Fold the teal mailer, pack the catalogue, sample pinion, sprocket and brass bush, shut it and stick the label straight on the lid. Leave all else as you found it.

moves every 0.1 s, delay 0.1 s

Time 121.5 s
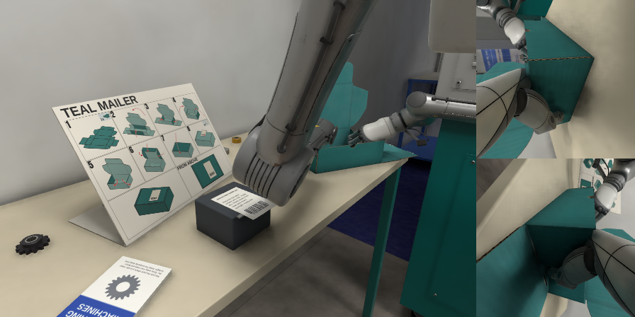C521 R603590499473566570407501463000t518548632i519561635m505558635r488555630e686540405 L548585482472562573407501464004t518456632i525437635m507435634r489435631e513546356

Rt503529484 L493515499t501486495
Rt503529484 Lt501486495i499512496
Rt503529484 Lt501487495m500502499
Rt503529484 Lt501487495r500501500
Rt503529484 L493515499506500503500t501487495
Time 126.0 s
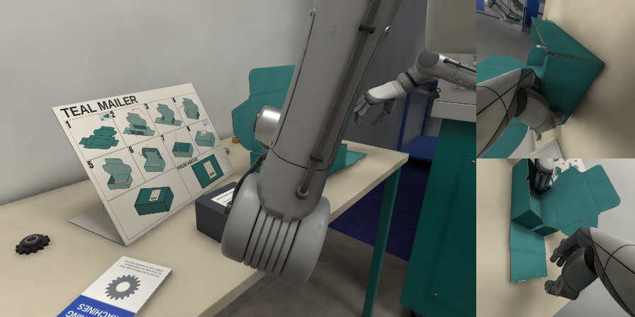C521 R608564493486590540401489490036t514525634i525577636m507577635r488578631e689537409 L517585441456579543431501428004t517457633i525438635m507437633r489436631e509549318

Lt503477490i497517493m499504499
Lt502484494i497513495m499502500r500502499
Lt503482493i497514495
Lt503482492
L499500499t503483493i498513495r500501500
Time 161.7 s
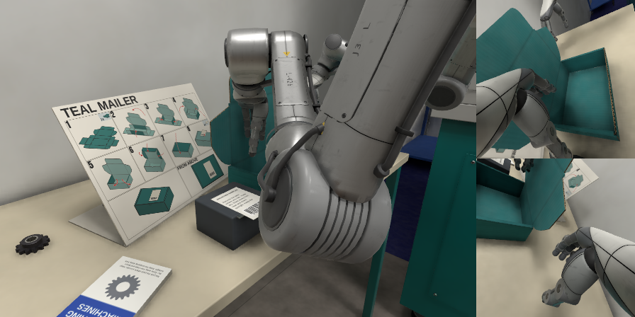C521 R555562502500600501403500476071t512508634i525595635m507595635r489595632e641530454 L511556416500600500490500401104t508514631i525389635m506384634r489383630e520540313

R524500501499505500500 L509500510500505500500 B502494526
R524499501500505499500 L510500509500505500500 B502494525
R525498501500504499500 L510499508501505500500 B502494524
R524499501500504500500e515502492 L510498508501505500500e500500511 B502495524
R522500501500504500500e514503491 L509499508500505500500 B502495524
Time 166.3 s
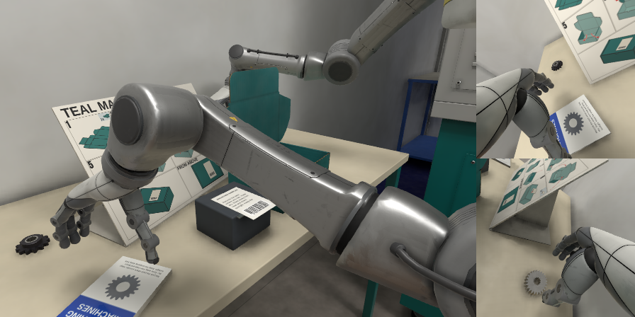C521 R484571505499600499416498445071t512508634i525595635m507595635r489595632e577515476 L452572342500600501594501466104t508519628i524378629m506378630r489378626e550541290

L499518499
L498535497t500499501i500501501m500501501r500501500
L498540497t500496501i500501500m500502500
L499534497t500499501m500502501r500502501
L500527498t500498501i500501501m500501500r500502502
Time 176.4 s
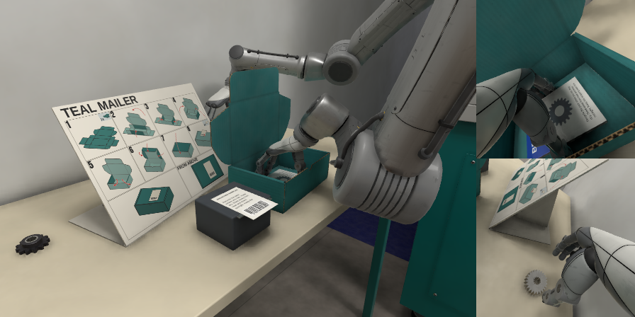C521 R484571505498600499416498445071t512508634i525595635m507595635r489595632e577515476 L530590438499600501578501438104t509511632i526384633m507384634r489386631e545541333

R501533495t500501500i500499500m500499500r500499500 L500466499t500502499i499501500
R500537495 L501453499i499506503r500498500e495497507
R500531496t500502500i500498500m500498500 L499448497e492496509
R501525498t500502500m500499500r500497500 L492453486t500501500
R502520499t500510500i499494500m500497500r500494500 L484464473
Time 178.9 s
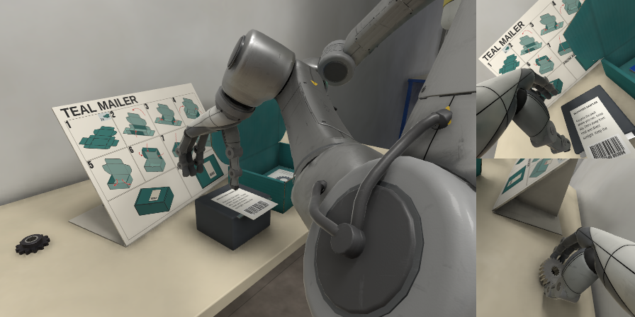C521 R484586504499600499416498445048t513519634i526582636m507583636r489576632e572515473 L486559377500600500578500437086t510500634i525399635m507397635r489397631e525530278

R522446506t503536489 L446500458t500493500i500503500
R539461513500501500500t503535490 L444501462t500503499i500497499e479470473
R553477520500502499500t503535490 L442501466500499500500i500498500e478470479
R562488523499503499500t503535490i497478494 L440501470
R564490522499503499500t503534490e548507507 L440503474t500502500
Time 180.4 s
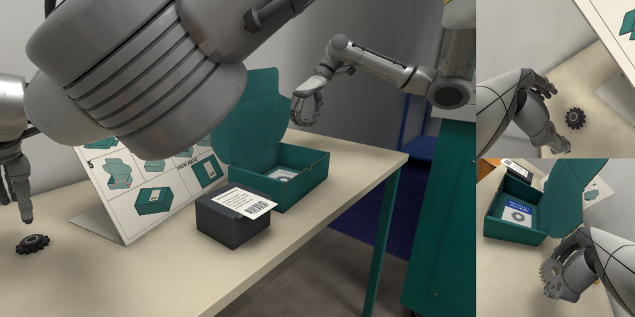C521 R559562493500600501407500462048t513518634i525582635m506583635r489576632e649530460 L396570370500600501578501438091t510503634i525395636m507395635r489395632e486504298

R508502437499507500500t503536490e514513449
R495502439500505500500t503536490e501513454
R482504445500503500500t503536490e488514463
R472505453499501500500t503536490e479514470
R467505457499500501500t503536490e472513475
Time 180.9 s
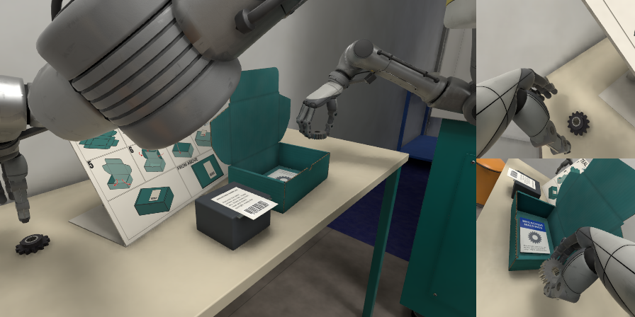C521 R558564463500600501404500472048t513519634i525582635m506583635r489576632e655537435 L395570371499600501578502438092t510503634i525395636m507395635r489394632e484503303

R465504458499500501500t503536490e473511479
R466503458t503536490e478508492
R468503461t503536490e483505503
R480502475t503536490e490503505
R493500491t503536490e496501503
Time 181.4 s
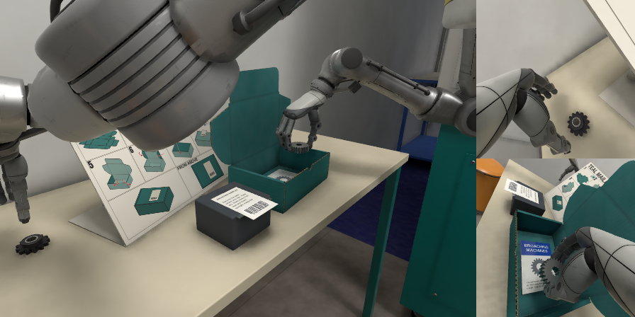C521 R540567442499600500404499472048t513519634i525582635m506583635r489576632e643542427 L395570371499600501578502438092t510503634i525395636m507395635r489394632e484503303

Rt503536490e500500502
R502499501499500501500t503536490
Rt503536490
R501499500500500501500t503536490
Rt503536490
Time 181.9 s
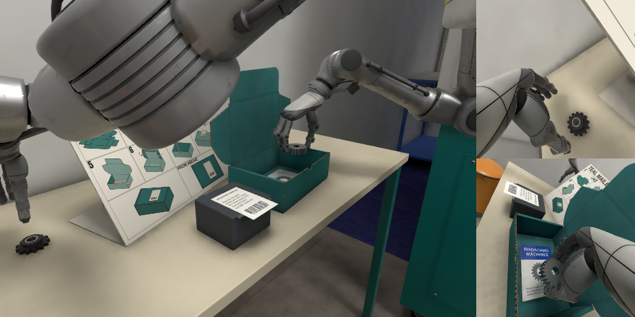C521 R539567442498600499404498472048t513519634i525582635m506583635r489576632e643542428 L395570371499600501578502438092t510503634i525395636m507395635r489394632e484503303

Rt502536490
Rt502536490
Rt502536490
R502498500t502536490 L502498501
Rt502536490
R502499500t502536490
Rt502536490
Rt502536490m500487496
Rt502536490
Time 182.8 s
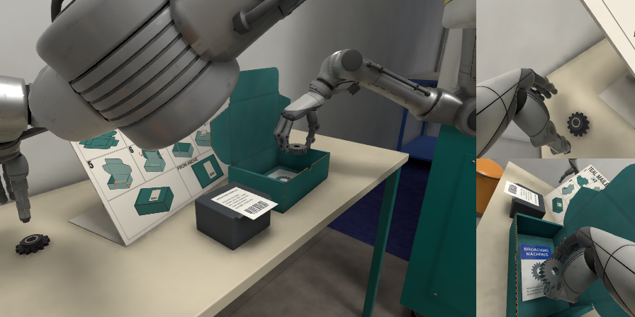C521 R539567442498600499404498472048t513519634i525582635m506583635r489576632e643542427 L395570372499600501578502438092t510503634i525395636m507395635r489394632e485503303

Rt502536490 Lm500501500
Rt502536490 Lt500502500i498498500m499515498r499508500
Rt502536490 Lt499504500i494495500m498543481r498538491
Rt502536490 Lt499506500i492494499m499551461r499558467
Rt502536490 Lt499505500i493495499m501540449r501550447
Rt502536490 Li497498499r502525451
Rt502536490 Lt500501500r501506475
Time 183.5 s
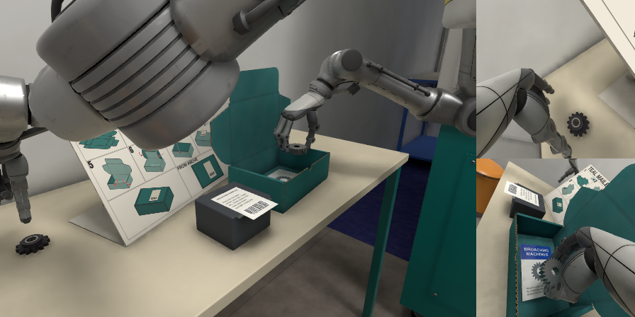C521 R539567442498600499404498472048t513519634i525582635m506583635r489576632e643542427 L395570372499600501578502438075t509509633i517389635m506448598r488451601e485503303

Rt502536490 Lr501501493
Rt502536490 Lr500500496
R501502500t502536490 Lt500498501i500503501
R500517500t502536490
R499532499t502536490 Lt501496501i500505501
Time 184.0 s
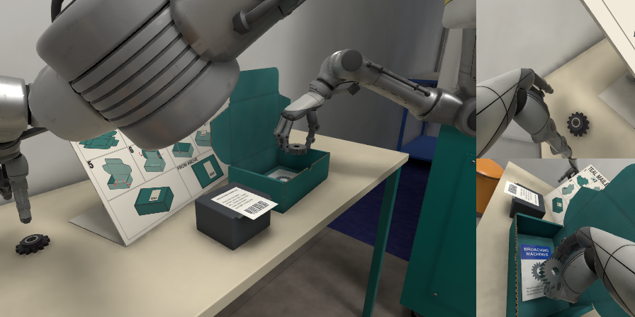C521 R539568442498600499404498472048t513519634i525582635m506583635r489576632e643542427 L395570372499600501578502438073t509510633i517388634m506453581r489457572e485503303

R500540499t502536490
R501538499t501532492i498480496m500488497 Li500504500
R501529499t500524495i498484497m500491498 Li499503500
R501518500t499519497i499487498m501492498e498501495
R501507500t499515497i499490498m501493498 Li500501500
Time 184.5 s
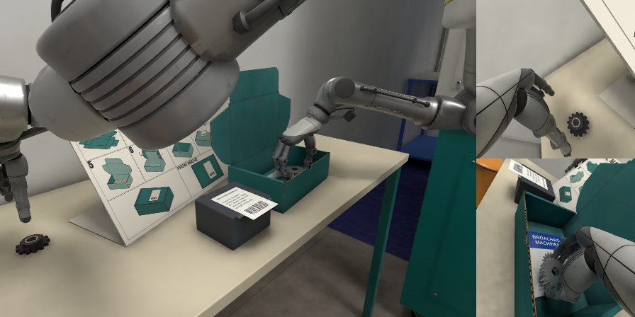C521 R539585441498600499404498472048t513518634i525582636m506583635r489576632e645541425 L395570372499600501578502438065t509506634i516395635m506453581r489457572e485503303

R501501500t499513498i499491498m501494498 Lt500498499
Rt499513498 Lt500497499
R502501500t499511499i499493499m500496499 Li500502500
Rt500504500i500498500m500499500 Lt501496500i500503500
Rt500500501i500501500m500501500 Lt500491501i500510501m500500498r500500499
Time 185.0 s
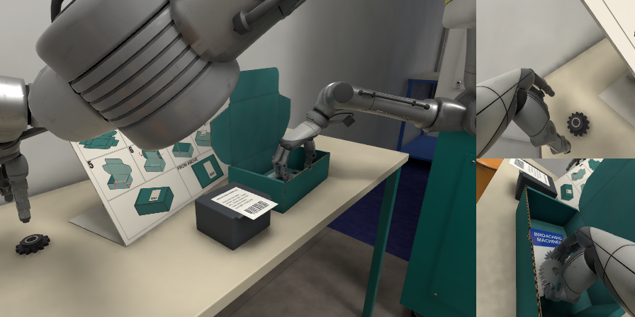C521 R539587441498600499404498472049t513517634i525581635m507583635r489576632e645541424 L395570372499600501578502438061t510502634i516397635m506453581r489457572e484503303

Rt500499500r500501500 Lt501497500i500501500m500500499r500500499
Rr500502500 Lt500492501i500507501m500500499
Rt500498499i499500500m500501500 Lt501483500i501515500m500500497r500500497
Rt499496500i500503500m500503500r500504500 Lt500498500i500501500m500500501r500500501
Rt499494500i500504500m500504500r500504500 Lt500491499i500507499m500500499r500500499
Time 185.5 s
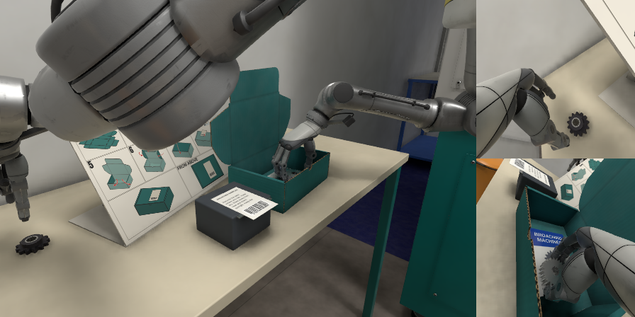C521 R539587441498600500404498472052t513516634i526584635m507585635r489577632e645541424 L395570372499600501578502438046t512492635i517407636m506453579r489457570e484503303

Rt499494500i500504500 Lt498510499i499489499m500500502r500500502
Rt499494500i500502500m500501500
Rt499495500m500499500
Ri500499500
Rt500501500r500502500
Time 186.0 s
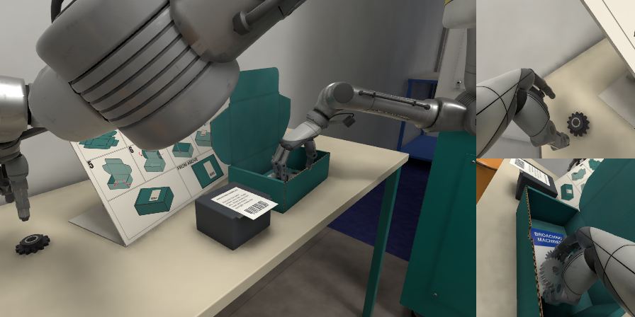C521 R539588441498600499404498472062t512510634i526588635m507588635r489581632e645541424 L395570372499600501578502438052t511495634i516402636m506453580r489457571e484503303

Rt500503500
hold
Rt500504500i499499500m499499500r500505500
Rt501510500i499495500m499497500
R501495500t501512499i499494499m499496499 Lt500498500i500502500
R501480500t500508500i500497500m500498500r500502500 Lt500496500i500503500
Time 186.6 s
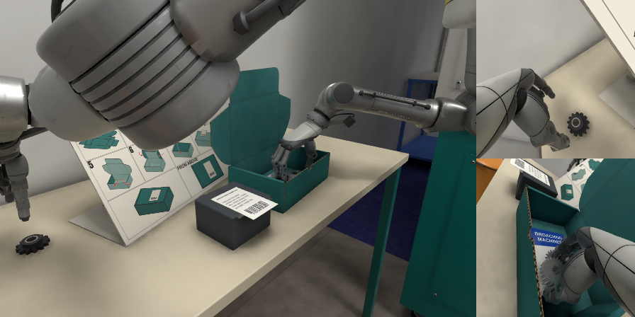C521 R539588441498600499404498472056t513514634i525585635m506587635r489587632e645541424 L395570372499600501578502438053t511496634i516402635m506453580r489457571e484503303

R500463500t499500500i500503500m500502500r500502500 L501501501t501488500i501511500m500500498r500500498
R501450501t499495500i500505500m500503500 L502507501500501501500t500497500i500502500m500500501r500500501
R504448505i500505500m500503500e491501514 L502512501500502501500t501497496i500503497m500500501r500500501
R514458519e499498520 L502515500500502500500t500499498i500501500m500500501r500500501
R525472533e512493527 L501514500500502500500t500490499i501511499m500500497r500499497
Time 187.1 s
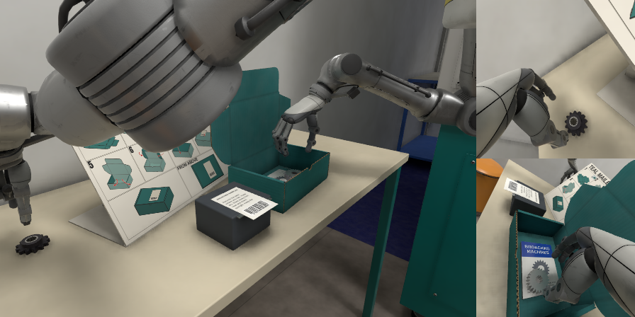C521 R540567443497600500404497472058t513514634i525588635m506588635r489589632e644541427 L395574372498600501577502436042t512489632i516408634m506453580r489457572e485504304

R534484543e523488531 L502514501500503500500t500500498i500501497m501500500r500500499
R538492548500500499500e529484529 L503514501t501499495i500500495m500500501
R541499550e532481526 L503514501500503500500i499497495r500500502
R539503552500502498500t500501500i500499500m500499500r500499500e529481523 L502515500t501499495i500502495r500500501
R525503558500507498500e513487525 L501517500500502501500t501497495i500504495
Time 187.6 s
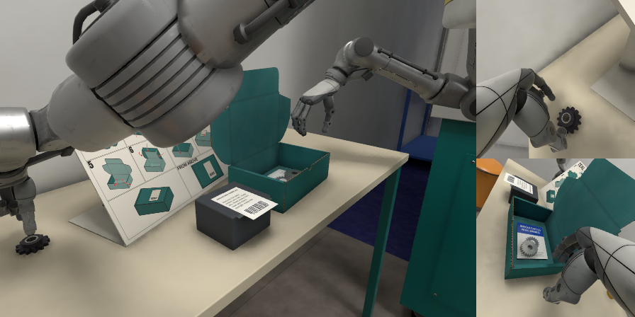C521 R558562466498600500404498472059t513513634i525588635m506588635r489589632e657535441 L396582372499600501574502433037t513485627i516412629m506453580r489456571e485505309

R507501563501510499500t500503500i500498500m500498500r500498500e493494528 L501521499t501497496i500504495
R489499565501513499500t500504500m500499500r500498500 L500521499500501500500t501497497i500504497
R476499562501513499500t501511499i500495500m500498500r500497500 L500518500i500505498
R464501557501512500500t500501500i500498500m500498500 L501510499i500505499
R456503550501511501500t500507500i500495500m500497500e447503527 L502503499t501496500i501504500
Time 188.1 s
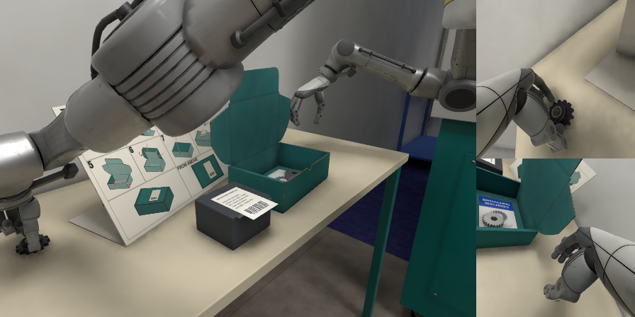C521 R556563498500600499400500490049t514520633i525585635m506586635r489586632e653531455 L396592372499600502573502431030t514482622i517419623m506453581r489457571e485505318

R448505543501510501500t499496500i500501500m500499500e441503523 Lt500495502i501505499m500500499
R443506537501508501500i500501500e439501521 Lt500495502m500500498r500500498
R442507535502507500500t499495500 Lt500494500i501507498m500500497
R441508535502507501500 Lt500494499i500506499r500500497
R441508534502507501500 Lt500497499i500503500m500500498
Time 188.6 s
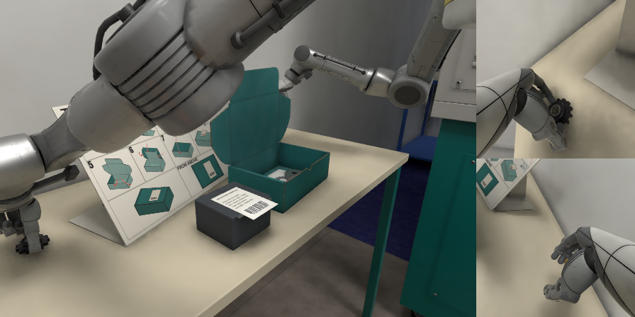C521 R529566520500600498400500506051t513517634i525585635m506585635r489585632e625531468 L396592372499600501573502431026t515480623i517424622m506453578r489456570e485505319

R441507533502507501500 Lt500496499
R441507533502507501500 Lt500496499
R446506530502507501500 Lt500494498i500503499m500500499
R466503518 Lt500493498i500504499r500499499
Lt501492498i501505499m500500498
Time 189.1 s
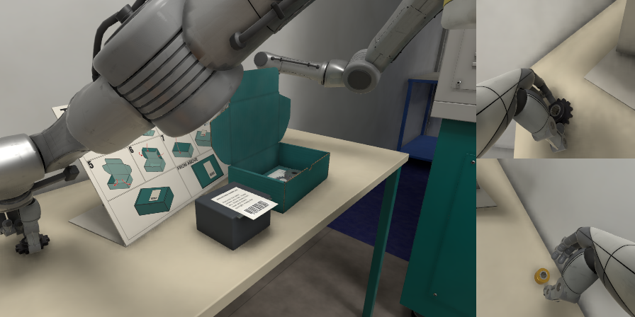C521 R500571537498600498402499518052t513517634i525585635m506585635r489585632e594521478 L395592373498600501573502431026t514481623i517425622m506453576r489457568e485505318

Lt501490498i501506499r500499499
Lt501489498i501507499r500500499
L503499499
R499500499 Lt501489498i501509498m500500499r500500498
Lt501488498i501510498
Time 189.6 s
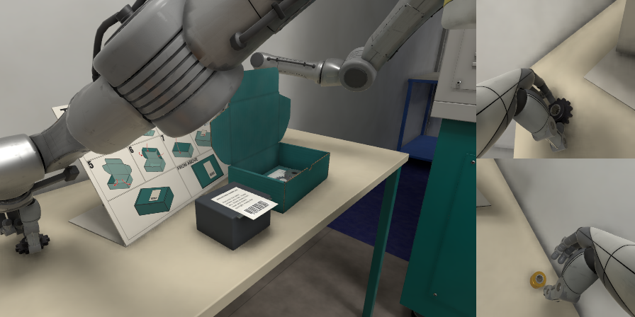C521 R499571538498600500402498518052t513517634i525585635m506585635r489585632e591520478 L395592372498600501573502431025t515480622i518425622m506453575r489456566e485506318

Lt501487497i501511497m500499498
Lt501486497
Lt501485497i502512497r500500499
R500498498 Lt501484496i502513496m501500499
Lt501483496r500499499
Lt501482496i502514496m500500499r500499499
Lt501481496i502515495m500500499
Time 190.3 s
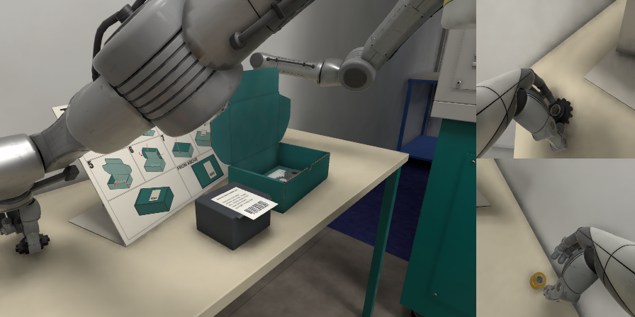C521 R499571538498600500402498518052t513517634i525585635m506585635r489585632e590520478 L395592372499600501573502431025t515480623i517425622m507452572r489455564e485505318

Lt501481496m500500499r500500499
Lt502480495i503516494m500500499
L503497499t502479495i503517494m500500499r500500499
L502494499t502478495m500500499
L502491499t502478494i503518493m500500499r500499499
L502489499t502476493i503518493m500499499
L503486499t502476493i503519493m500499499r500499499
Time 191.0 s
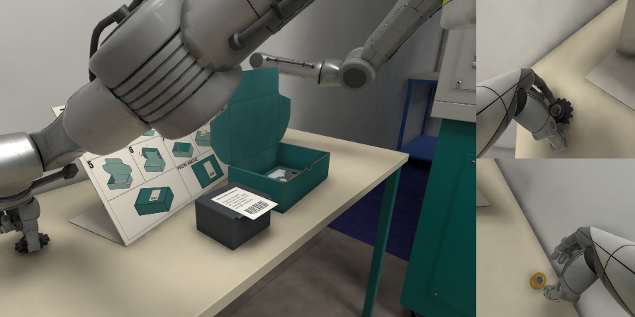C521 R498571538498600500402498518052t513517634i525585635m506585635r489585632e591520478 L395591372499600501573502431025t515480623i518426622m507452570r489454562e485506316

L502481499t502475492m500499499r500500499
L502483499t502474492i502520492m500500499
L502490500t502474492m500500499r500500499
Lt503474491m500500499
Lt503474492
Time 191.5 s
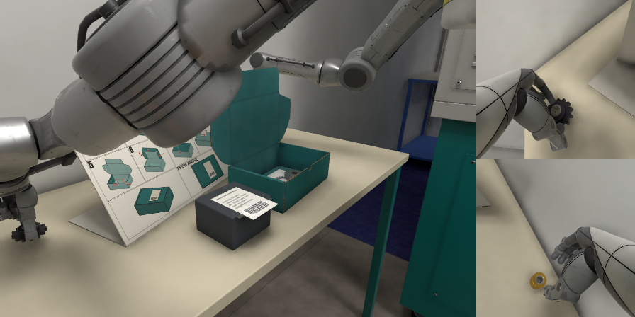C521 R499571537498600500402498518052t513517634i525585635m506585635r489585632e591520478 L396585372498600501573502431025t514480624i518427622m507451569r489454561e485505311

Lt503474492
R499510499 L502484499t503474492
R497528499r500499500 L503462498t503473492i503519493
R496537499t500502500i500499500 L511451491t503473492
R497535499t500507500i500496500m500498500r500497500 L524456482t503473492
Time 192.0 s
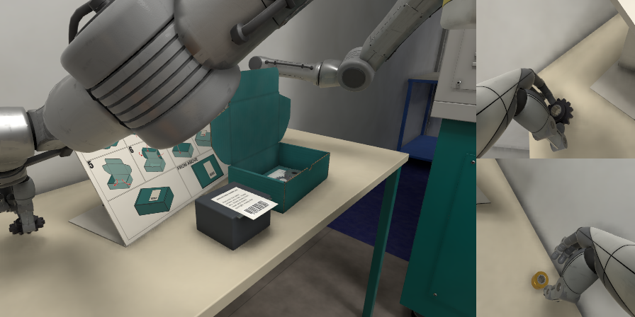C521 R498576538498600500402498518052t513517634i525585635m506585635r489585632e589520477 L396578372498600501573502431025t514480624i518427622m507451568r489454561e485504306

R499528500t500502500i500498500m500499500 L538470473t503474491e513498445
R501523499t500503500i500498500r500497500 L546482468t503474491e519500444
R501514499t501511498i500494499m500496499r500495500 L550491465500501498500t503474491
R501507499501501500500t500501500i500499500m500499500r500498500 L551495465t503474491
Rt500502500i500496500m500496500r500496500 L552495470499501498500t503474491
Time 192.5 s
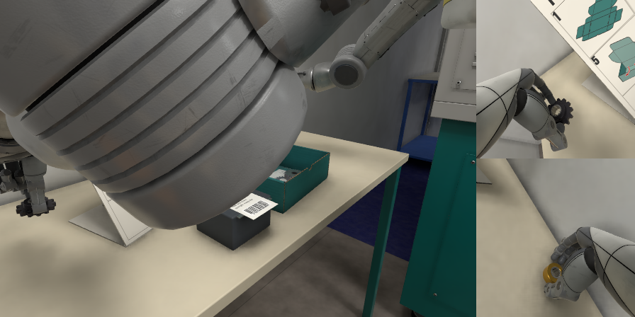C521 R497591538498600500402498518044t514522634i525581635m506583635r489581632e583518476 L414565359498600501573502431025t514480624i518427622m507451568r489454561e493504277

Rt499495501i500497501m500496501r500495500 L555496476499503498500t503474491
Ri500492501m500492501r500494500 L558495487499505498500t503474491
Ri500495500m500491500r500494500 L559496498500507499500t503474491
Ri500494500m500495500r500495500 L559496511500509499500t503474491
Rt501510499i500493498m500498499r500495500 L557496520500510499500t503474491
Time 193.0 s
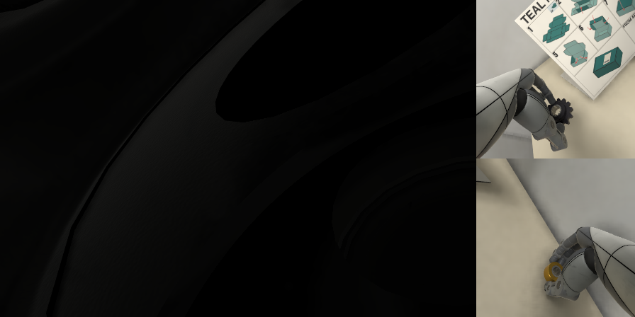C521 R496591538498600500402498518035t514523634i525573636m506575636r489573632e582518476 L441562350499600500568501427025t515480624i518427622m507451568r489454561e508504258

Rt502524494i499488496m500496497 L555496527500511499500t503474491
Rt504536489i498483494m500492497 L554497530500512499500t503474491
Rt503534489m500492497 L553498532500512499500t503474491
Rt503532489i498482494m500489497r500499500 L551498533500512499500t503474491
Rt503532489i498481493r500498500 L549498536500512499500t503474491
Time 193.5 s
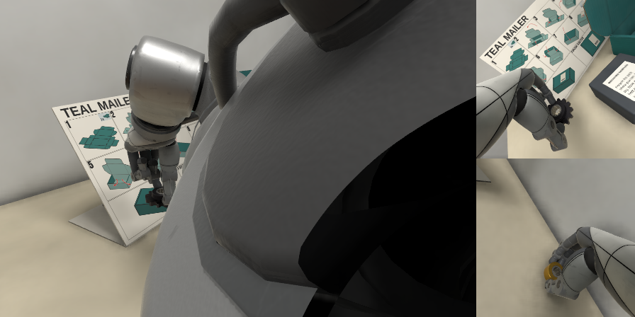C521 R497591538499600500402499519029t515527634i525571635m506574635r489568632e582517476 L469561363499600500553501415025t514480624i518427622m507451568r489454561e513510258

Rt503531489 L547499538500512499500t503474491
Rt503531489 L545500540500512499500t503474491
Rt503531489i497481494 L542500543500513500500t503474491
Rt503531490i497482494 L540501545500513500500t503474491
Rt503530490 L539501546500513499500t503474491
